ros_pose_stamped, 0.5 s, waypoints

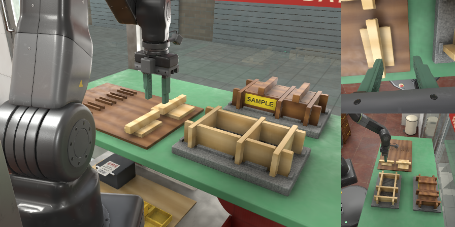R 445 -122 120, 0 -1 -100, -49 -87 1, 46. Base. Camera -330 -223 431, 90 7 -42, 8 -100 1
pose: {position: {x: 0.4454, y: -0.1215, z: 0.1199}, orientation: {x: 0.967, y: -0.256, z: -0.001, w: 0.004}}
gripper: {position: 0.0463}
base: {forward: 0.0000, left: 0.0000, turn_left: 0.000}

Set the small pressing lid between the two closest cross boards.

pose: {position: {x: 0.4638, y: -0.0778, z: 0.0839}, orientation: {x: 0.967, y: -0.256, z: -0.002, w: 0.002}}
base: {forward: -0.0001, left: 0.0000, turn_left: 0.000}
